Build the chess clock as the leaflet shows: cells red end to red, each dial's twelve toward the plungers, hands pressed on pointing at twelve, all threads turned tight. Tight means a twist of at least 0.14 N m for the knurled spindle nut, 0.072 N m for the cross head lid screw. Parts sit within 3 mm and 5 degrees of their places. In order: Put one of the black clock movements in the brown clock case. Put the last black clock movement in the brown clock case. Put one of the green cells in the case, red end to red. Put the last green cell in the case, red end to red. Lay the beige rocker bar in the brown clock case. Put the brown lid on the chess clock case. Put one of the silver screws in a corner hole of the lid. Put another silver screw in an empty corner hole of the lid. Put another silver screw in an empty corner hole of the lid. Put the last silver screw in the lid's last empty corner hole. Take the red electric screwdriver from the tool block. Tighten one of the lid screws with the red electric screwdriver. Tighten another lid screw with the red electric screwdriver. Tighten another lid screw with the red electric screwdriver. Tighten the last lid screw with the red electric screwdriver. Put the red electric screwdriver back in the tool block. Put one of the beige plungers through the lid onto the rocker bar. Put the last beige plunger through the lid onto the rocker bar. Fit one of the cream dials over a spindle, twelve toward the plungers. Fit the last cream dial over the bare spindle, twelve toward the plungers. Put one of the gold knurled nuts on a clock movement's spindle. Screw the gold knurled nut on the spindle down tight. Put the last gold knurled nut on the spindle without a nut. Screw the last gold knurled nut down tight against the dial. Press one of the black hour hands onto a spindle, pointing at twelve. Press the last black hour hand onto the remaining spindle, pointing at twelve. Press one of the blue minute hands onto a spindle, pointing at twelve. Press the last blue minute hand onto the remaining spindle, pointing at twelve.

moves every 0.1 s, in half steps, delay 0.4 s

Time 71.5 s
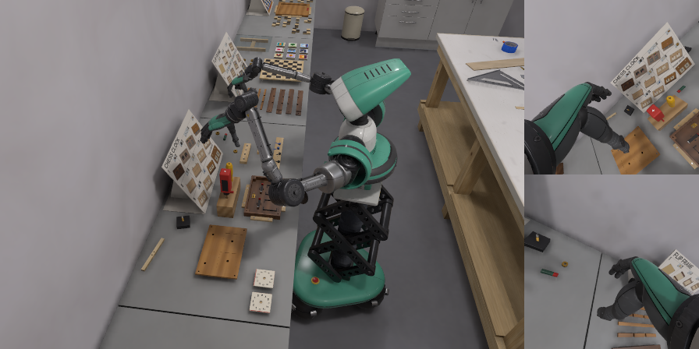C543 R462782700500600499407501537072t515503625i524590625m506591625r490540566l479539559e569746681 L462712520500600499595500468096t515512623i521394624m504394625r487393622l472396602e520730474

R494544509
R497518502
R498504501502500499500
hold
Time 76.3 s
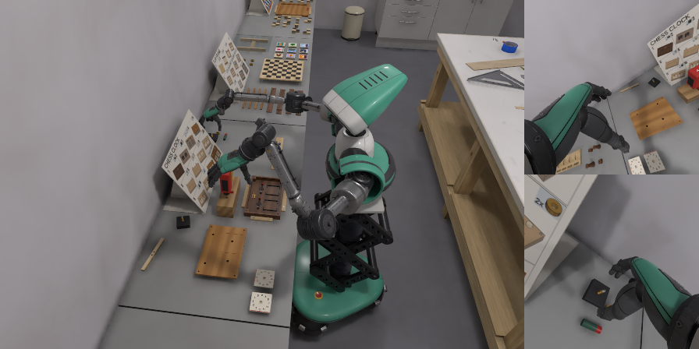C543 R429804661500600500401500511072t515503625i524590625m506591625r490540566l479539559e537756653 L474712469500600499600500494096t515512623i521394624m504394625r487393622l472396602e543730439

R500522500t500507500i500491500m501492500
R500508500501502502500t500511500i500488500m500488500
Rt500511500i500494500m500489500
R502500499500500500500t500503500i500495500m500495500
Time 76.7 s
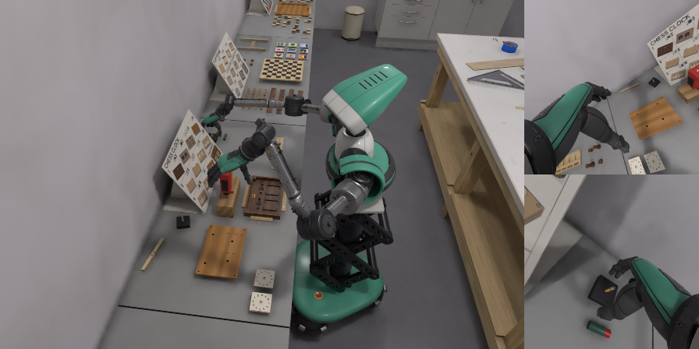C543 R429814661500600500401500511072t515503625i524590625m506591625r490540566l479539559e536759651 L474712469500600499600500494096t515512623i521394624m504394625r487393622l472396602e543730439

Ri500498500m500499500
Rt500509499i500495500m500496499r500501498l500501499
Rt501517498i499493499m500493498r500500497l501500497
Rt501519498i499491499m500492498l501500497
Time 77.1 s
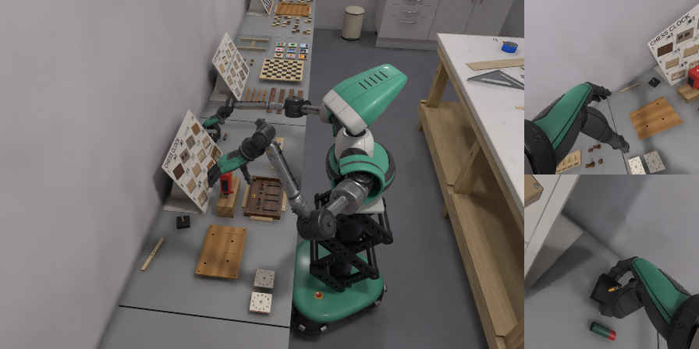C543 R429816661500600500401500512053t515511625i524580625m507580626r490540566l479539559e537760651 L474712469500600499600500494096t515512623i521394624m504394625r487393622l472396602e543730439

Rt501520497i499489499m499489498r500500497l501500497
R501498502r500500497
Rl500500498
Rm500490498r499500497l500500498
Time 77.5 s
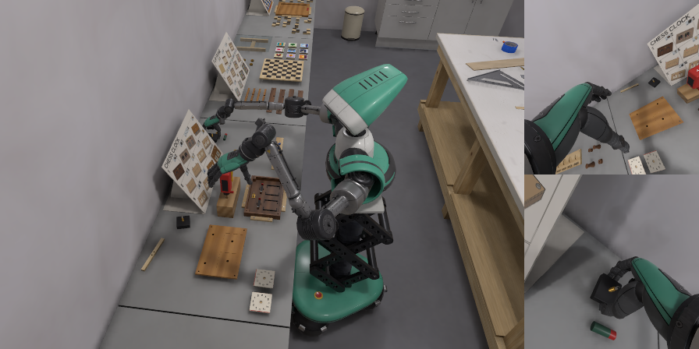C543 R429816661500600500401500511051t515513625i523579625m507579625r491540563l479539557e536760651 L474712469500600499600500494096t515512623i521394624m504394625r487393622l472396602e543730439

R500494500
R502474496r500501497l500501498
R508448490500498500500
R522418475500490500500e525472541
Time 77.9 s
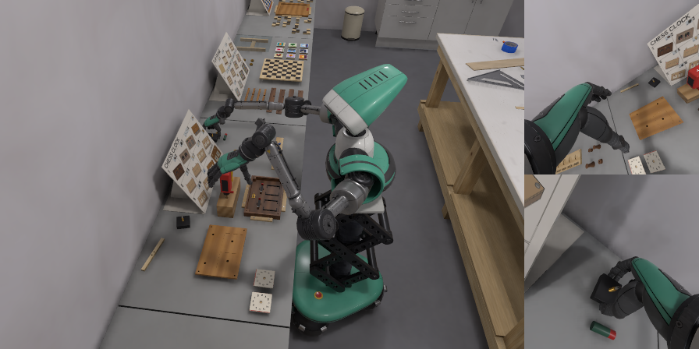C543 R429816661500600500401500511051t515513624i523578626m506579625r490540560l479539554e537760651 L474712469500600499600500494096t515512623i521394624m504394625r487393622l472396602e543730439

R537400456498480501500r499501499l500501499e536468551
R553396437498470501500
R567406422499462498500
R576420409499454498500r500501499l500501499
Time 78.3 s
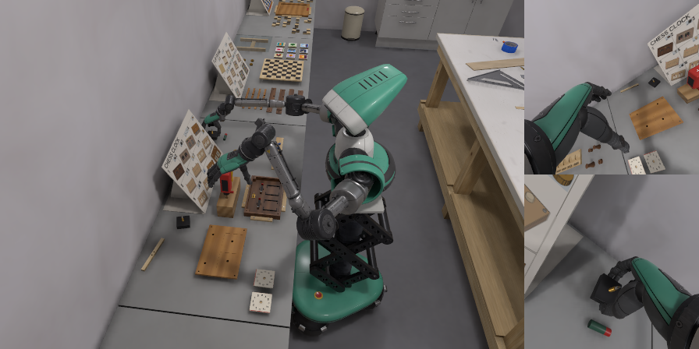C543 R432803658500600501400500507051t515513624i524578626m506579625r490541557l479540552e539757656 L474712469500600499600500494096t515512623i521394624m504394625r487393622l472396602e543730439

R580434402498450497500
R586450396498446497500
R590460394498442497500
R591472392499440498500e521492515
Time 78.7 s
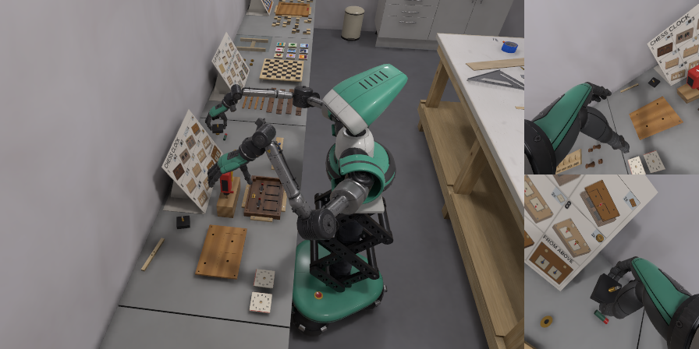C543 R444787644499600501401499483051t515513624i524578626m506579625r490542557l478541551e549752665 L474712469500600499600500494096t515512623i521394624m504394625r487393622l472396602e543730439

R592482390499440498500e516494511
R593492387498440497500
R593500387498440497500
R594512389498442497500
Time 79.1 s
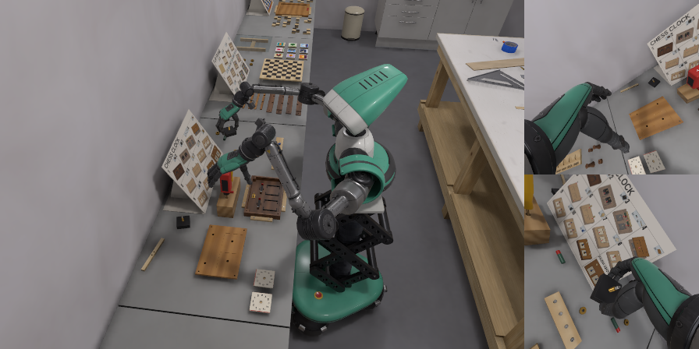C543 R462778622499600501416500446051t515513624i524578626m506579625r490542556l478542551e556751670 L474712469500600499600500494096t515512623i521394624m504394625r487393622l472396602e543730439

R592520390499444498500
R590532391499448498500
R589542392499450498500
R586556398499454498500e476526477
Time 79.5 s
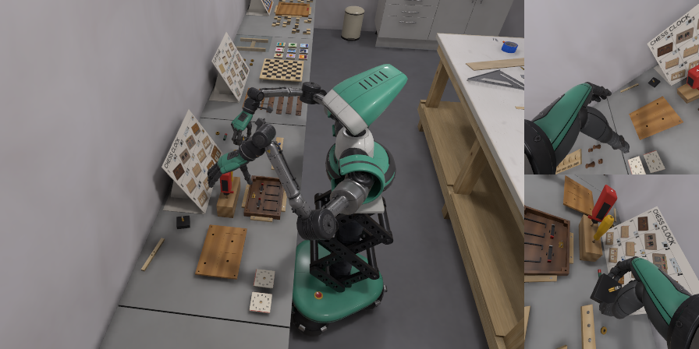C543 R481778600499600501445500417051t515513624i524578626m506579625r490542556l478542551e556752670 L474712469500600499600500494096t515512623i521394624m504394625r487393622l472396602e543730439

R580568404499462498500e475528475
R569578418497476499500
R556582435497488499500
R538570458
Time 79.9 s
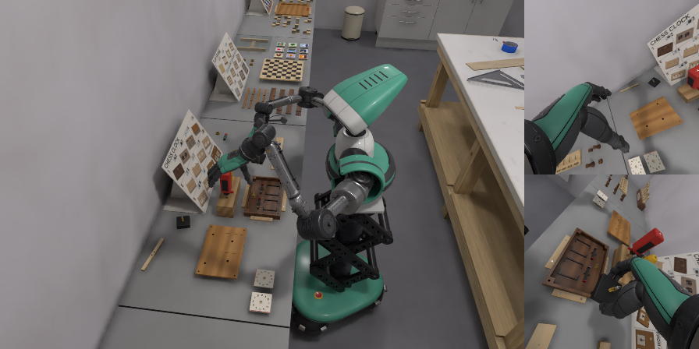C543 R499787578499600501477501403051t515513624i524578626m506579625r490542556l478542551e552757666 L474712469500600499600500494096t515512623i521394624m504394625r487393622l472396602e543730439

R522552475
R512526488
hold
R500500500500500500500
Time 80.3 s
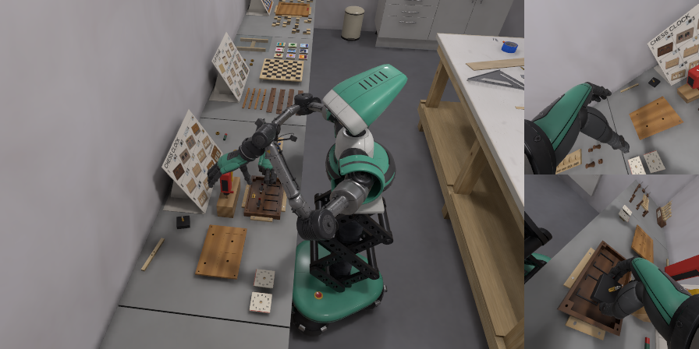C543 R511803564500600500488500401051t515513624i524578626m506579625r490542556l478542551e549764662 L474712469500600499600500494096t515512623i521394624m504394625r487393622l472396602e543730439

hold
hold
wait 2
R501500502
hold
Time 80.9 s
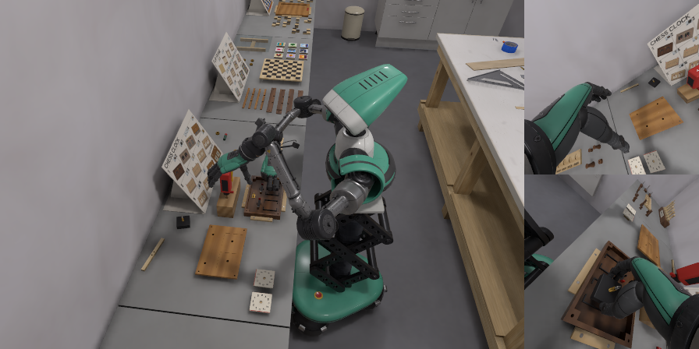C543 R512806563500600500488500401051t515513624i524578626m506579625r490542556l478542551e549766662 L474712469500600499600500494096t515512623i521394624m504394625r487393622l472396602e543730439

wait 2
R500500500500506500500
R500500500500514500500
R500500500500524500500
R500500500503530501500
R502500499503534501500
R502502499503538501500
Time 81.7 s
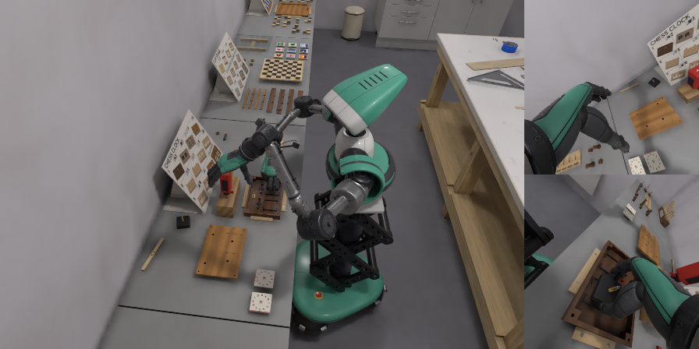C543 R512806563500600500486500401051t515513624i524578626m506579625r490542556l478542551e550766662 L474712469500600499600500494096t515512623i521394624m504394625r487393622l472396602e543730439

R500502500503540501500
R500500500503538501500
R500500500501538502500
R500502500501540502500
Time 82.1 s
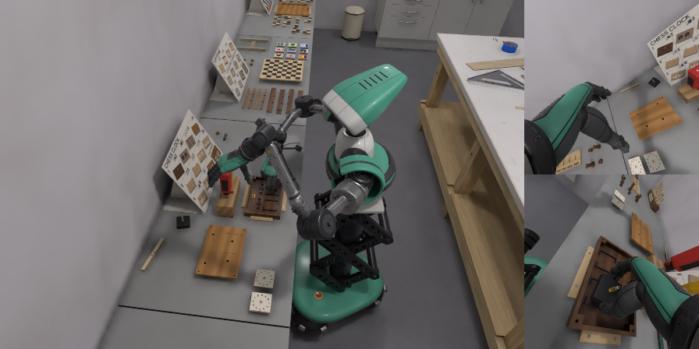C543 R512806563500600502464502407051t515513624i524578626m506579625r490542556l478542551e551767663 L474712469500600499600500494096t515512623i521394624m504394625r487393622l472396602e543730439

R502502499503540501500
R499500498503538501500e486508485
R499500498503538501500
R500502500503538501500
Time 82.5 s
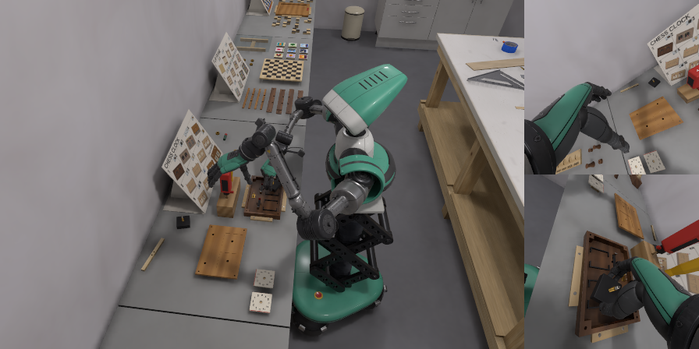C543 R512807563501600503439503421051t515513624i524578626m506579625r490542556l478542551e551769662 L474712469500600499600500494096t515512623i521394624m504394625r487393622l472396602e543730439

R502502499502540499500
R500502500502540499500
R500502500503538501500
R500502500503538501500
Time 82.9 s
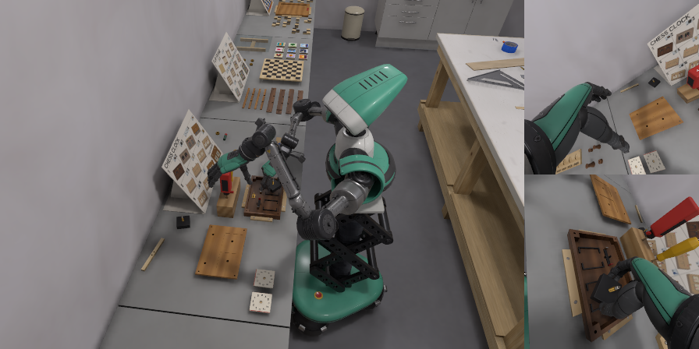C543 R512808563502600504418504443051t515513624i524578626m506579625r490542556l478542551e548771658 L474712469500600499600500494096t515512623i521394624m504394625r487393622l472396602e543730439

R502500499503538501500
R502502499503540501500e477512462
R500502500503540501500
R500502500503538501500
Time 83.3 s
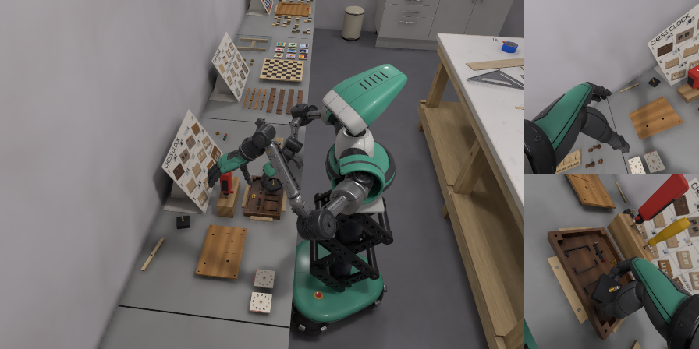C543 R512808563503600505405505469051t515513624i524578626m506579625r490542556l478542551e545775652 L474712469500600499600500494096t515512623i521394624m504394625r487393622l472396602e543730439

R500500500503532501500
R500502500503526501500
R500504500502518499500
R500508500502512499500
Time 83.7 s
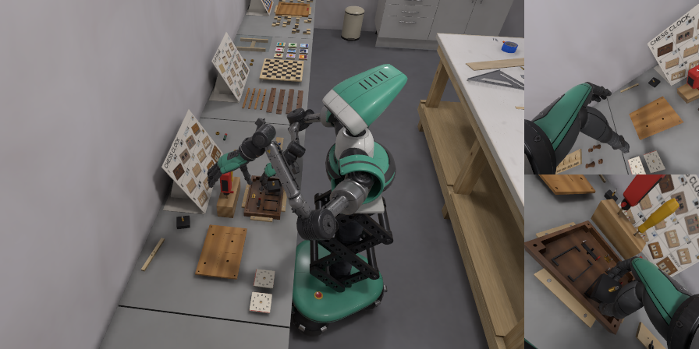C543 R512809563504600505400505494051t515513624i524578626m506579625r490542556l478542551e541778645 L474712469500600499600500494096t515512623i521394624m504394625r487393622l472396602e543730439

R500512500
R500518500
hold
R500504500
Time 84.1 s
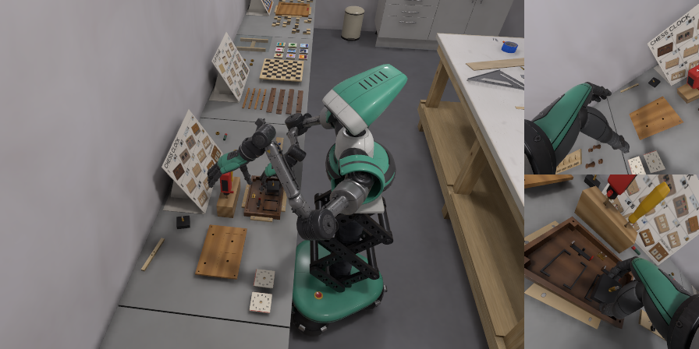C543 R512810563506600505401505511051t515513624i524578626m506579625r490542556l478542551e540780641 L474712469500600499600500494096t515512623i521394624m504394625r487393622l472396602e543730439

R499500498
R496502498
Rt502520497i499489498r500501500
R499502498499500503500
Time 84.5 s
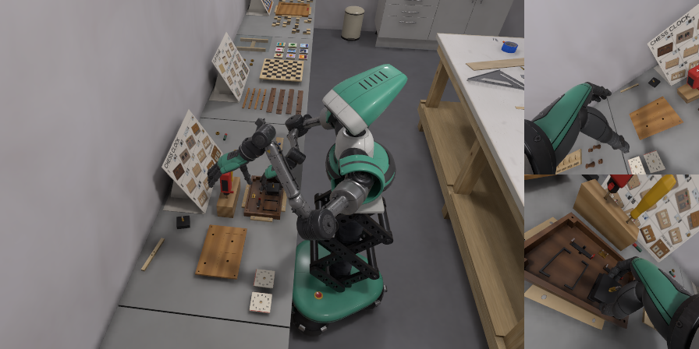C543 R512812563506600506401505512051t515513624i524578626m506579625r490542556l478542551e540781641 L474712469500600499600500494096t515512623i521394624m504394625r487393622l472396602e543730439

R503504501496500505500
R504504502494500506500
R505506504494500506500
R505506504494500506500
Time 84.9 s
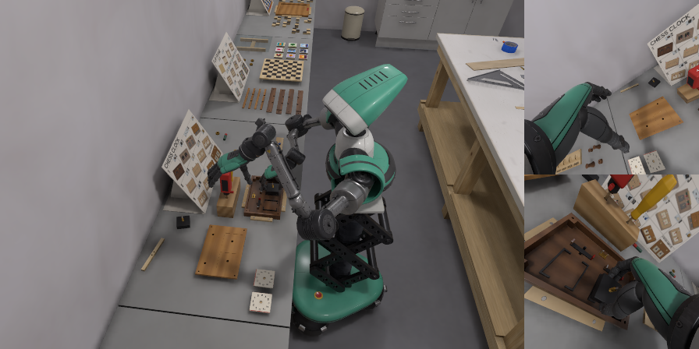C543 R511812563505600505401504512051t515512624i523578625m506578625r490543556l478542551e540781640 L474712469500600499600500494096t515512623i521394624m504394625r487393622l472396602e543730439

R504506502498500504500
hold
hold
hold
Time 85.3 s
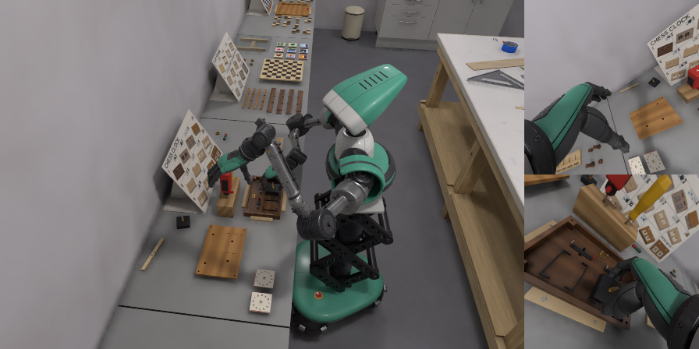C543 R512812563501600502401500512051t516513624i523578625m506578625r490543556l478542551e542781643 L474712469500600499600500494096t515512623i521394624m504394625r487393622l472396602e543730439

hold
R503498501
R503490501
R501484502
R501480502e493490500
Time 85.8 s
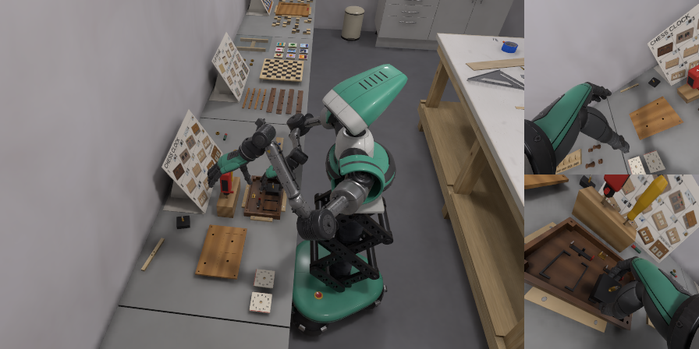C543 R512813563500600501401499512051t516513624i523578625m506578625r490543556l478542551e543782643 L474712469500600499600500494096t515512623i521394624m504394625r487393622l472396602e543730439

R500486500e493490500
Rt500519497
hold
hold
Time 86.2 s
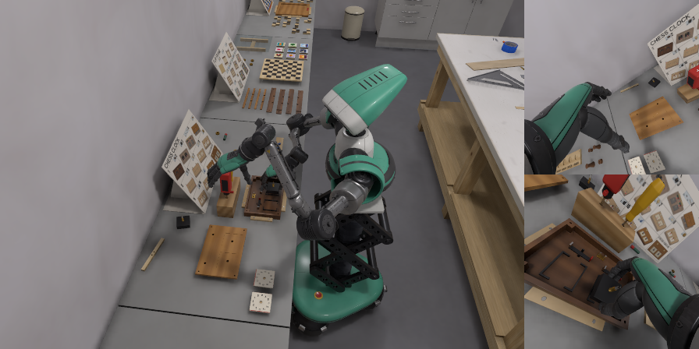C543 R512809563500600501401499512051t516513624i523578625m506578626r490543556l478542551e542781643 L474712469500600499600500494096t515512623i521394624m504394625r487393622l472396602e543730439

hold
hold
hold
hold
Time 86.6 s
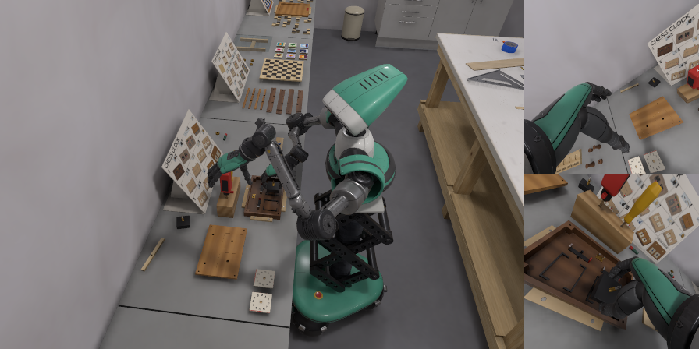C543 R512809563500600501401499512051t515512624i523578625m506578625r490543556l478542551e541780643 L474712469500600499600500494096t515512623i521394624m504394625r487393622l472396602e543730439

hold
R500500500504500495500
R499502503506500491500
R498502504508500490500
R498504501507500493500
R500510500506500494500
R500516500
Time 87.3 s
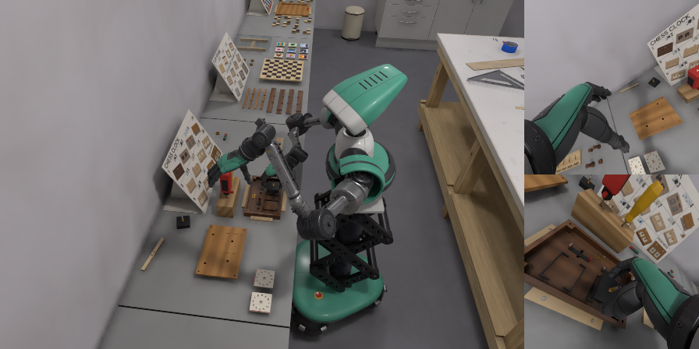C543 R512810563503600504401502512051t515512624i523578625m506578625r490543556l478542551e541780642 L474712469500600499600500494096t515512623i521394624m504394625r487393622l472396602e543730439

R500512500500500500500
hold
R497500499
R496500498
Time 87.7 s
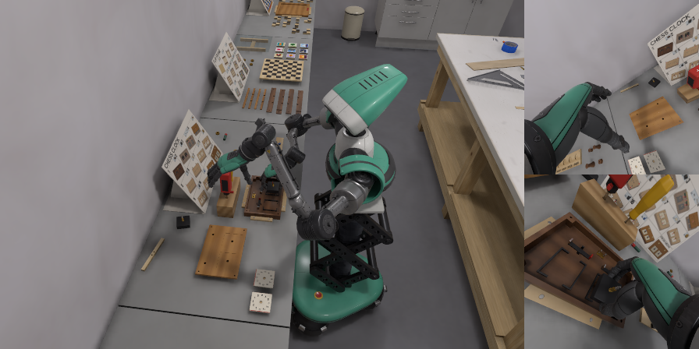C543 R512812564507599508401506512051t515512624i523578625m506578625r490543556l478542551e540780640 L474712469500600499600500494096t515512623i521394624m504394625r487393622l472396602e543730439

hold
R500500500499500503500
R503502501496500505500
R504504502493500507500
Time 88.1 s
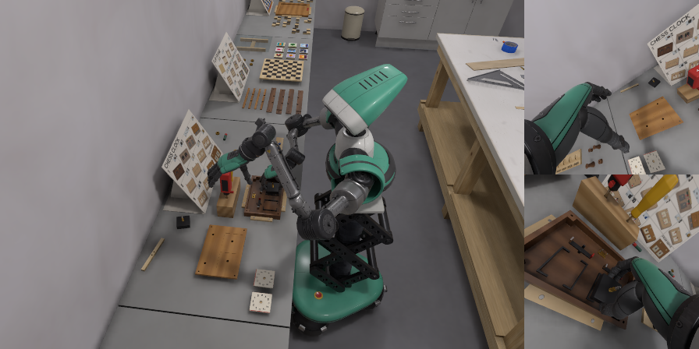C543 R511812563506600507401506512051t515512624i523578625m506578625r490543556l478542551e540781640 L474712469500600499600500494096t515512623i521394624m504394625r487393622l472396602e543730439

R504504502494500509500
R504504502495500508500
hold
hold
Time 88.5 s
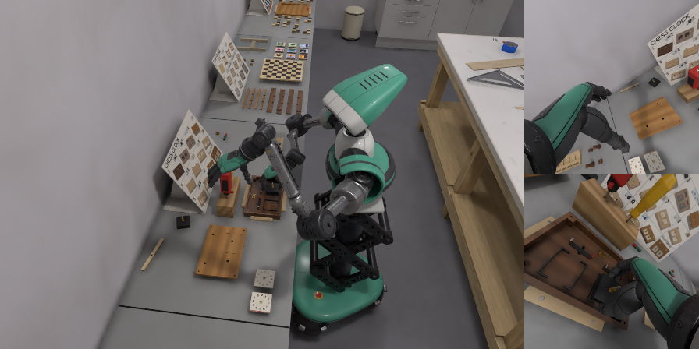C543 R511813563503600505401503512051t515512624i523578625m506578625r490543556l478542551e541781642 L474712469500600499600500494096t515512623i521394624m504394625r487393622l472396602e543730439

R503500501
hold
hold
hold
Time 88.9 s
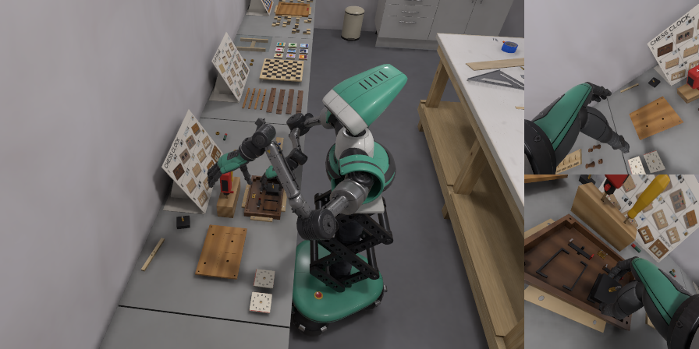C543 R512813564500600503401500513051t515512624i523578625m506578626r490543556l478542551e542781643 L474712469500600499600500494096t515512623i521394624m504394625r487393622l472396602e543730439

Lr500502500
Li501500500m501500500r500520501l501508504
Li502500500r501551487l503537506
Li502500500m502500500r502561457l507561486
Lr502540448l506552460
Lr502513464l504525456
Lr501501488l500503475
Lr500500498l500500492
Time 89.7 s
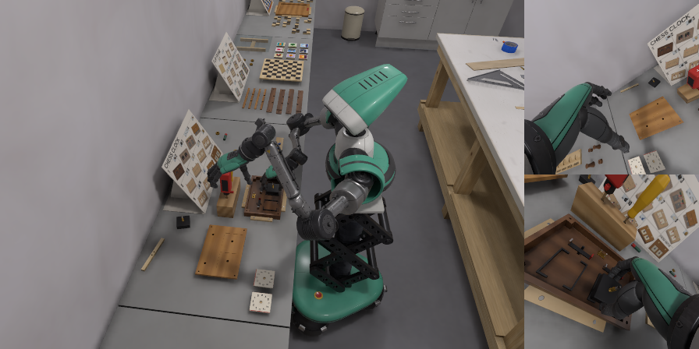C543 R512813564500600503401500513051t515512624i523578625m506578626r490543556l478542551e543781643 L474712469500600499600500494096t515512623i523395624m505394625r488434615l474423609e543730439

Rt500515498i500492499m500493498 L499502503t500498501i500506501m500503500r500500496l500499495
Rt500505500i500497500m500497500 L487516510t500492501i500511501m500508500e505502497
R503500501500502500500t500499500i500501500m500501500 L473536521t500489501i501513500m500512500e507504496
Rt500498500m500501500 L454558533500498500500t500488501i501505500m500512500
